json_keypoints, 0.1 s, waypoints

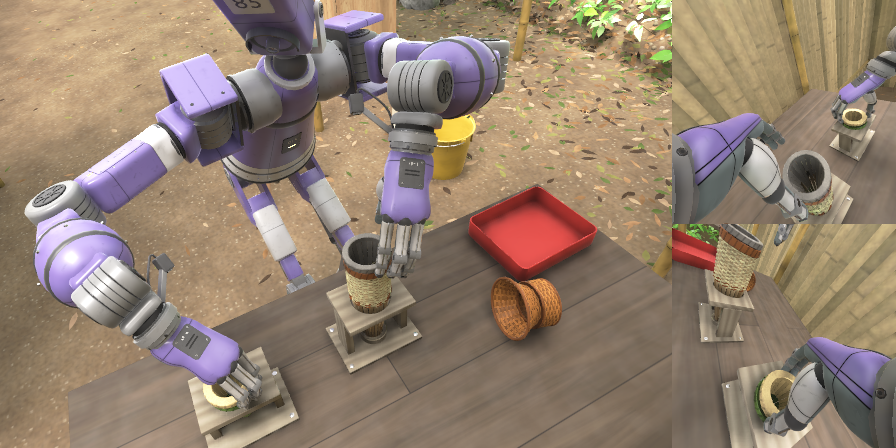R 538 -380 907, 0 0 -100, 82 58 0, 67, tips 15 5 125, 21 86 125, 5 88 125, -13 83 122. L 560 -104 1043, -13 -20 -97, -83 55 0, 89, tips 15 5 125, 21 -99 125, 4 -99 125, -13 -99 122. Base. Camera 928 -364 1537, -63 32 -71, 54 83 -10
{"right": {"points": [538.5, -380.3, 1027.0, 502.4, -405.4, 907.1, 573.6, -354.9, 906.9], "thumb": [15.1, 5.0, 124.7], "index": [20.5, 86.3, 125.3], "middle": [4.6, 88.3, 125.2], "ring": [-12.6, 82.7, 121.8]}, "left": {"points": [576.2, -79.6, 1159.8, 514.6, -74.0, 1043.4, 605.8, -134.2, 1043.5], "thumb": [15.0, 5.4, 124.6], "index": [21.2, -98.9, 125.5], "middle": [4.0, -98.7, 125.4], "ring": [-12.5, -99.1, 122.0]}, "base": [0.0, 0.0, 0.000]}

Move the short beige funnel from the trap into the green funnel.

{"right": {"points": [538.5, -379.9, 1012.6, 508.7, -400.9, 892.8, 567.5, -359.0, 892.5], "thumb": [17.3, 47.2, 116.6], "index": [20.2, 64.1, 122.5], "middle": [4.8, 75.2, 123.4], "ring": [-12.3, 78.1, 120.9]}, "left": {"points": [543.7, -120.9, 1169.6, 495.7, -95.0, 1049.5, 589.6, -151.1, 1049.7], "thumb": [15.4, 6.2, 124.4], "index": [21.2, -98.8, 125.5], "middle": [4.0, -99.2, 125.4], "ring": [-12.5, -98.8, 121.9]}, "base": [-0.1, -0.1, 0.000]}
